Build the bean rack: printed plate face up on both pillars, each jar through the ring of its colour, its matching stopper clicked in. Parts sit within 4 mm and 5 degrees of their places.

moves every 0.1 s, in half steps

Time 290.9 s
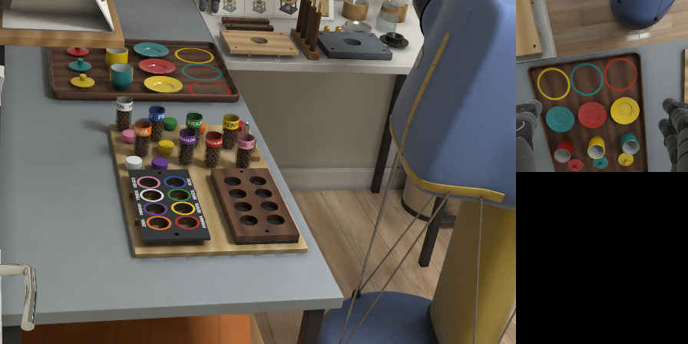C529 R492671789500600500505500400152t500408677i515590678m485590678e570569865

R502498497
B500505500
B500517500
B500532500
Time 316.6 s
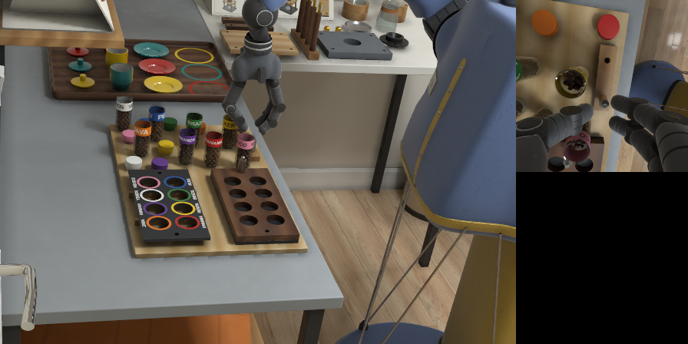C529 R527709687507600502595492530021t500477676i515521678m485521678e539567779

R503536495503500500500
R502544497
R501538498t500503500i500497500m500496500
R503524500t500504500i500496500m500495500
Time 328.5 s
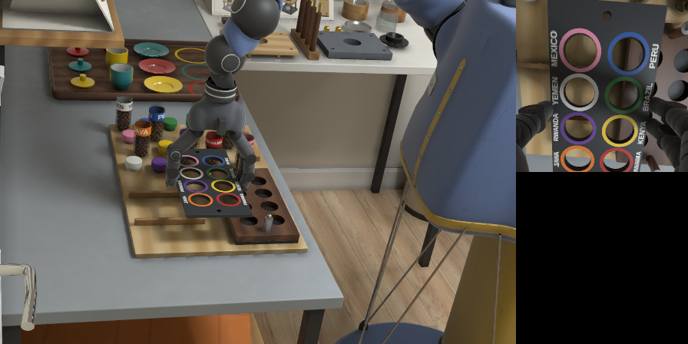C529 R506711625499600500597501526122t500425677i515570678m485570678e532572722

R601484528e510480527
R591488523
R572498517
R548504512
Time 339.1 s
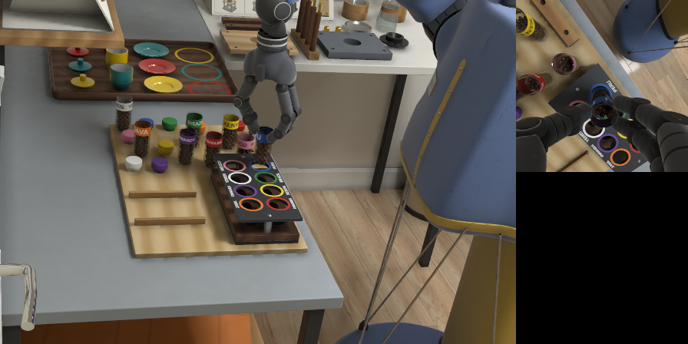C529 R532694652506600497589493456025t500475676i515523678m485524678e532570758

R501538498
R503544500
R503546500e480526493
R501540498e485522494
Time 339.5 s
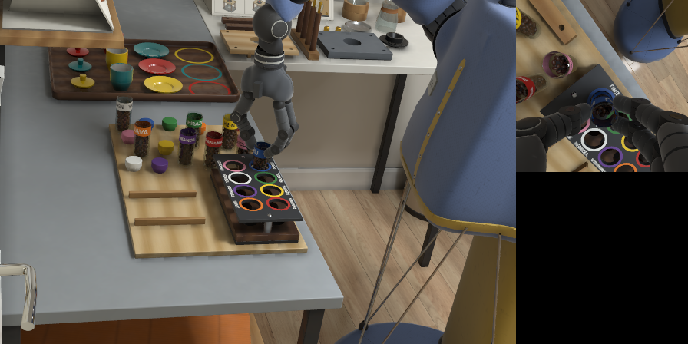C529 R532704652506600498589493455025t500475676i515523678m485524678e528575756

R502530497e486520495
R504518498e488516499
R503508500e493508503
Re496504502
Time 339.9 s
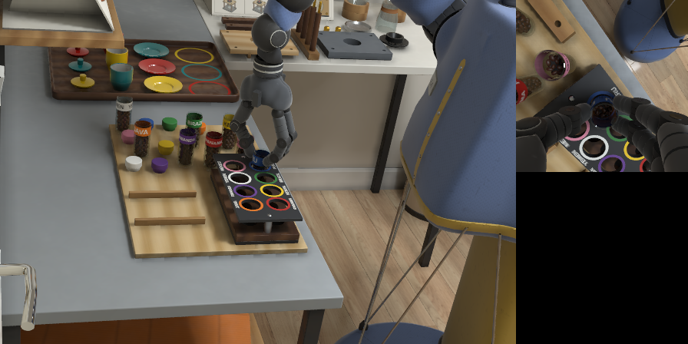C529 R532708652506600497589493456025t500475676i515523678m485524678e526578755

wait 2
R502498497t500510497i500493498m500491497
Rt500503499i500498499m500497499
R501496498t500499500i500501500m500501500
R501492498t500498500i500502500m500502500
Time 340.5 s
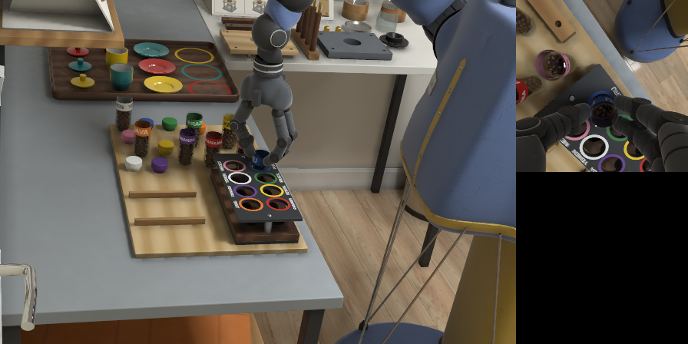C529 R532708652506600497589493456028t500474676i515524678m485525678e526578755

R502482497t500497500i500503500m500503500
R500470500t500496500i500504500m500504500
R489458512t500495500i500505500m500505500
R473452527e521478542
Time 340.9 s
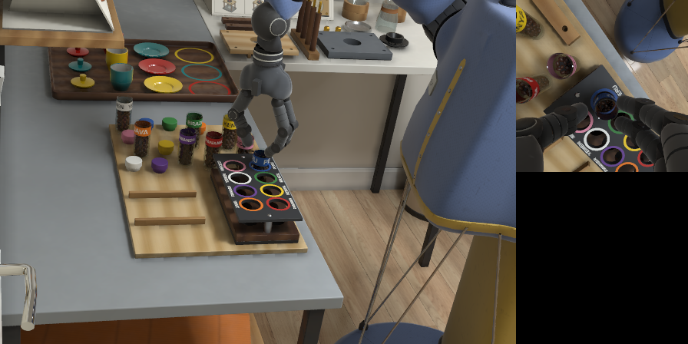C529 R530701654506600497589493456038t500469677i515529678m485529678e528575757

R450458550t500498500e521482560
R432468567e518490567
R422480575e513498568
R421488576e512504563
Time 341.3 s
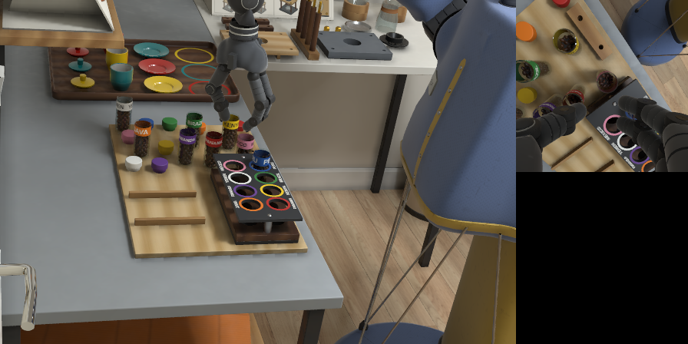C529 R515695668507600497589493456040t500468677i515530678m485531678e533573771

R422494575e509506556
R425500574e507510549
R428508569e504512542
R437516561e500516534
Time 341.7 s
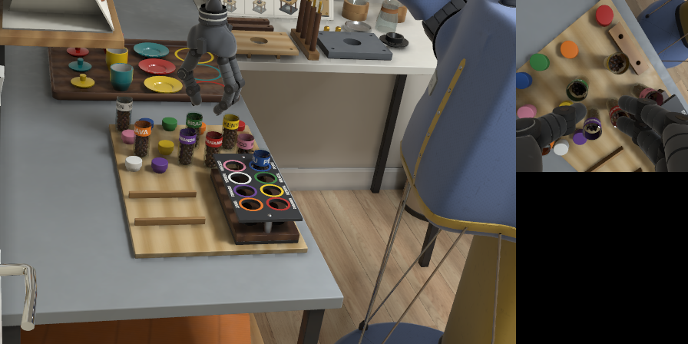C529 R500697684507600497589492456040t500468677i515530678m485531678e535574782

R453518545e497516522
R468516531e495514514
R485510514
hold
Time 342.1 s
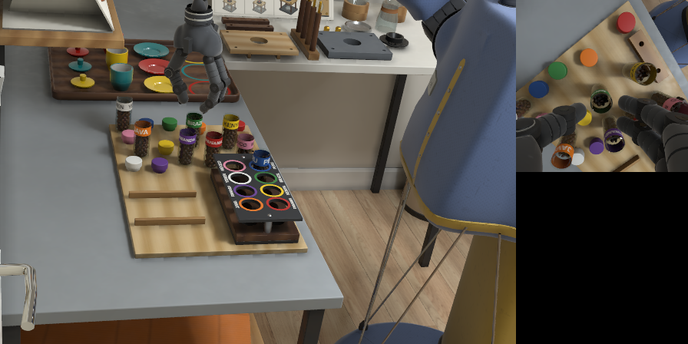C529 R494700690507600497589493456040t500468677i515530678m485531678e535577786

hold
hold
R503498500
hold
